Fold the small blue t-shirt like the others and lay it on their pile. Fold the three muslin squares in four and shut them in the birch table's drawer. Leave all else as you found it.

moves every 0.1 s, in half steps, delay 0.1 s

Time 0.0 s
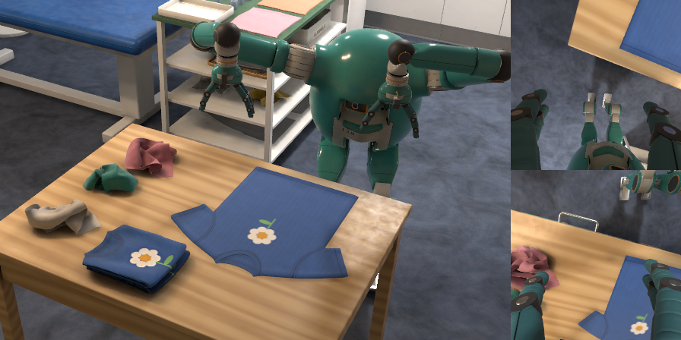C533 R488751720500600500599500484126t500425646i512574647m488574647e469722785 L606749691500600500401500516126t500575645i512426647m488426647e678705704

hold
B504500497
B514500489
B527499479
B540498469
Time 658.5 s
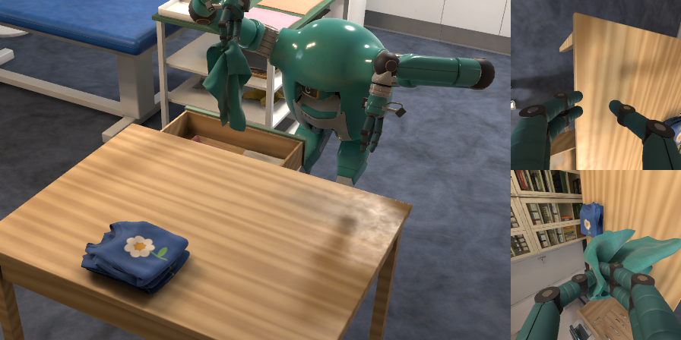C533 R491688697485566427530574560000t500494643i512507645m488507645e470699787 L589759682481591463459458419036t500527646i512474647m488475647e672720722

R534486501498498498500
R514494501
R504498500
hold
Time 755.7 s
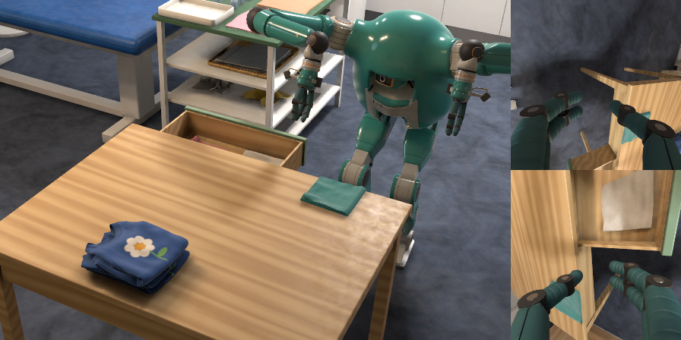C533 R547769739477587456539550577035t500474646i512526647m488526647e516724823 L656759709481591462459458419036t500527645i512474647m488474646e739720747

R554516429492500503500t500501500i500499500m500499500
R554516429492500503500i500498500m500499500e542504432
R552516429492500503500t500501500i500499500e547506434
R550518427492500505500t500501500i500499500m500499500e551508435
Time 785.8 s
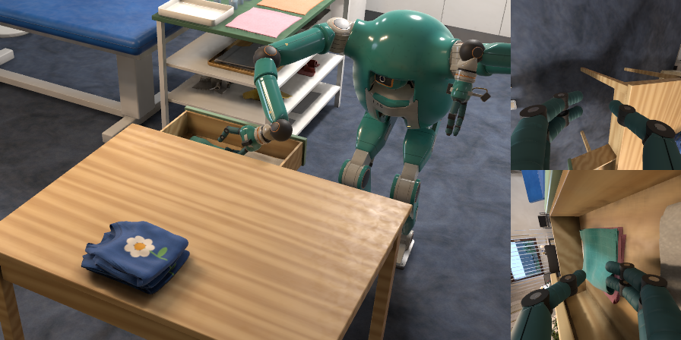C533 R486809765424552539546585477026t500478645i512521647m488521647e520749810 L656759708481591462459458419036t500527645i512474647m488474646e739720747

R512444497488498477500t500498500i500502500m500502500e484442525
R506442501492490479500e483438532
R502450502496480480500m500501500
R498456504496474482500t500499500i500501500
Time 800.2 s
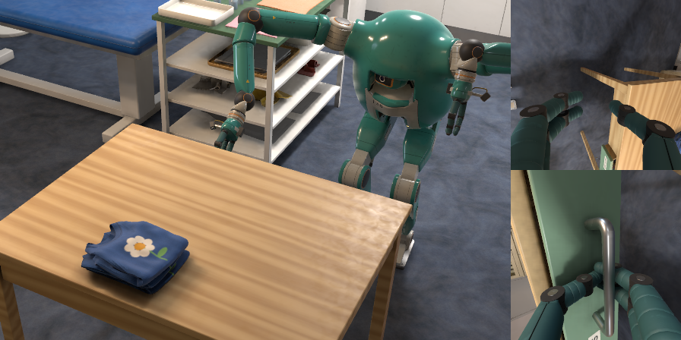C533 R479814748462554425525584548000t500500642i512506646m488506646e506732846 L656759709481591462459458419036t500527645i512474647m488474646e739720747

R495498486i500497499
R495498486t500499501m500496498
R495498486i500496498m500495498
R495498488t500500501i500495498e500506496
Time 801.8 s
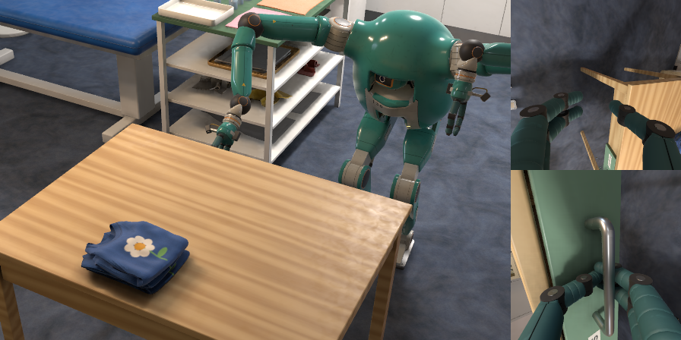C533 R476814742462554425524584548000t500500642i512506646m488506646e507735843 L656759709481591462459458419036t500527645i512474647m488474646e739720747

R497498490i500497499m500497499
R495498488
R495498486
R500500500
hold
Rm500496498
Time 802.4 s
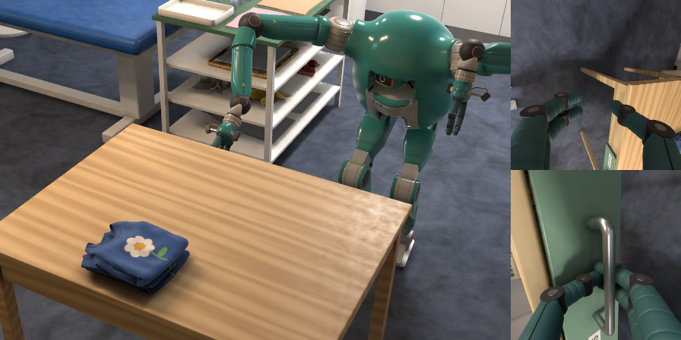C533 R476814742462553424524585547000t500500642i512506646m488506646e507735843 L656759709481591462459458419036t500527645i512474647m488474646e739720747

hold
Rt500499501i500496498m500496498
Ri500495498m500495498
R500498498i500496499m500496499
R500498500t500495502i500499499m500499499
Rt500489503i500504500m500504500
R502498504t500487503i500506500m500506500
Rt500485504i500508501m500509501
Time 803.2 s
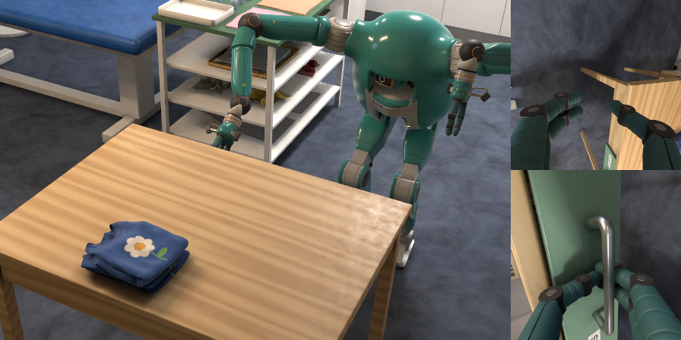C533 R477814743462553424524585547000t500496642i512509646m488509646e506735843 L656759709481591462459458419036t500527645i512474647m488474646e739720747

R500500504t500485504m500506501
R500500504t500482504i500506500m500506500
R500498504t500482504
R500498502t500480504i500505500m500505500
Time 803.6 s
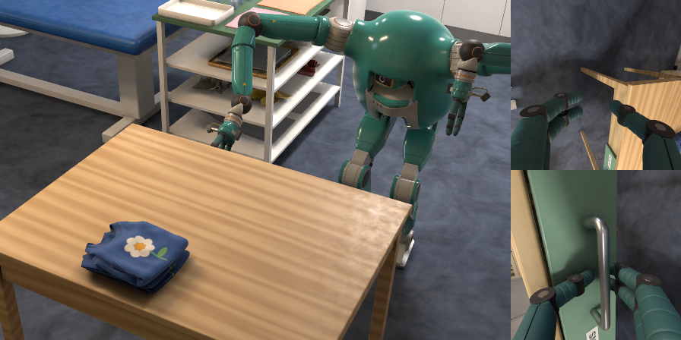C533 R477814744462554425525584548011t500488643i512515647m488516647e506735844 L656759709481591462459458419036t500527645i512474647m488474646e739720747

R500498502t500481503
R498498502t500479503i500505500m500505500
R498496502t500480503
R500496502t500479502i500505500m500505500
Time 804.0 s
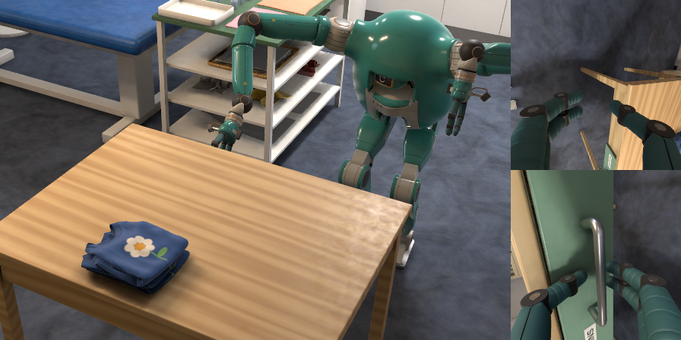C533 R478814745462554424524584548027t500477644i512521647m488521647e506735846 L656759709481591462459458419036t500527645i512474647m488474646e739720747

R500496502t500481502
R503494506t500481501i500504500m500504500
R505492510t500484502
R508492517t500486501i500503500m500503500
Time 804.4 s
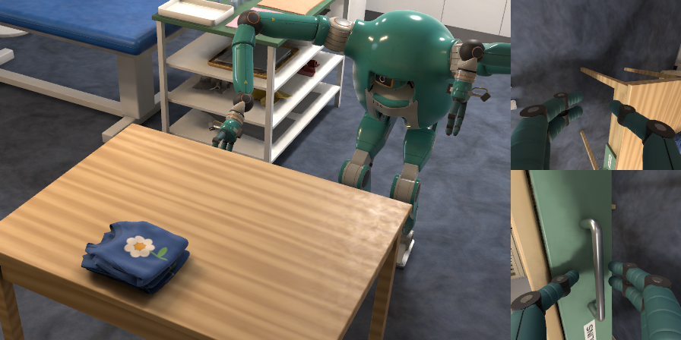C533 R479813747462553424524585547042t500466645i512525647m488525647e506734847 L656759709481591462459458419036t500527645i512474647m488474646e739720747

R510492525t500492501
R515492531t500506499i500498499m500497499
R515490533t500520497i500491498m500490498
R517486535502500498500t500501499i500501500m500501500e500496544
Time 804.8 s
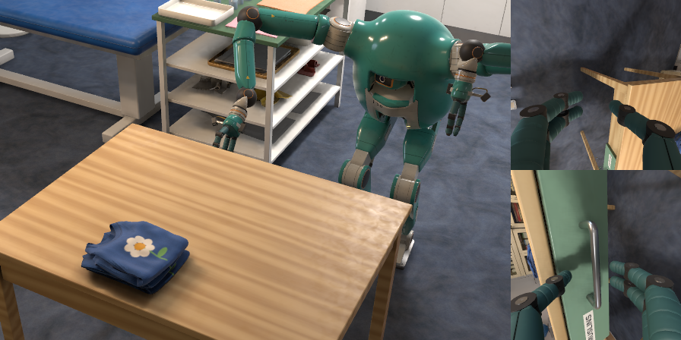C533 R482811753462553424524585547042t500465645i512524646m488524646e506732854 L656759709481591462459458419036t500527645i512474647m488474646e739720747

R519482537t500503500e500498552
R520476540502500500500t500503501e503498556
R520472542504500500500
R522468544
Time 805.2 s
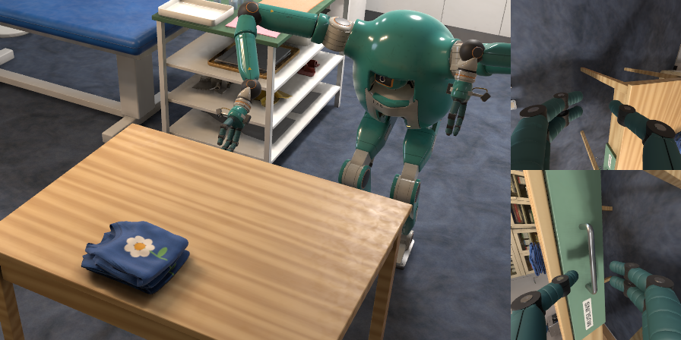C533 R485807761462554425525584548041t500469645i512527646m488527646e506732863 L656759709481591462459458419036t500527645i512474647m488474646e739720747

R524466546502500498500t500501500i500501500
R526462548502500498500
R526456550504500498500
R524460546
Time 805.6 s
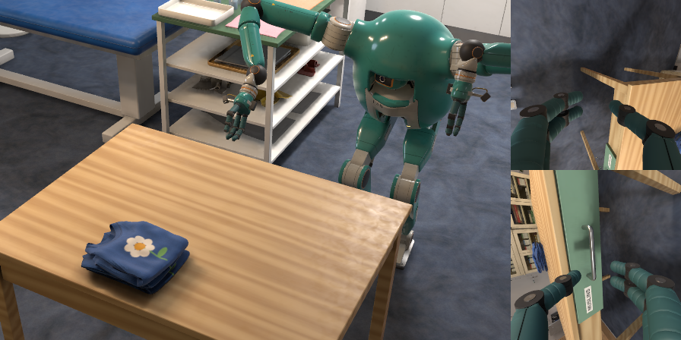C533 R491799771463556426526583550040t500471645i512528646m488527646e508731877 L656759709481591462459458419036t500527645i512474647m488474646e739720747

R519468537
R512480523
R505492510
hold
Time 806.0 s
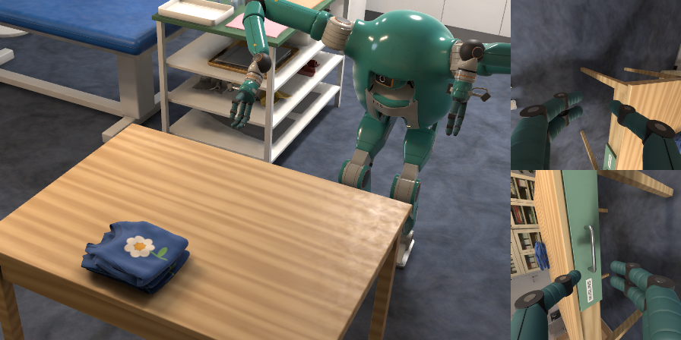C533 R494792778463557427526582551040t500471645i512528646m488527646e512731889 L656759709481591462459458419036t500527645i512474647m488474646e739720747

hold
R500500500
hold
hold
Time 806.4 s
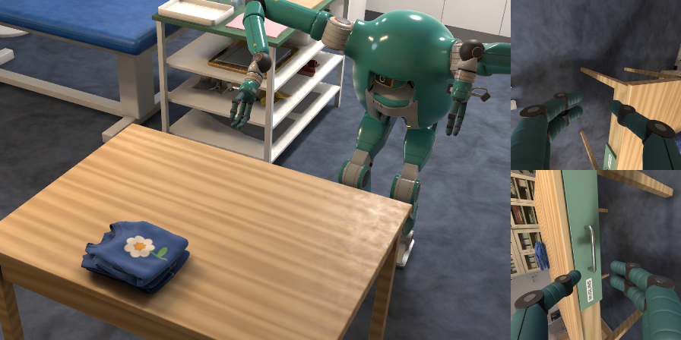C533 R494792778463557427526582551040t500471645i512528646m488527646e512731889 L656759709481591462459458419036t500527645i512474647m488474646e739720747

hold
hold
hold
hold
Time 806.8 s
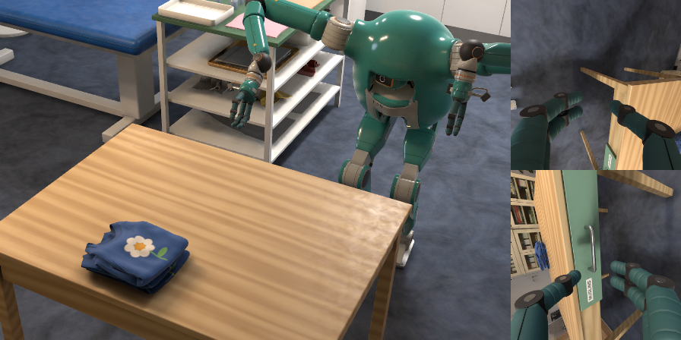C533 R494792778463557427526582551040t500471645i512528646m488527646e512731889 L656759709481591462459458419036t500527645i512474647m488474646e739720747

done
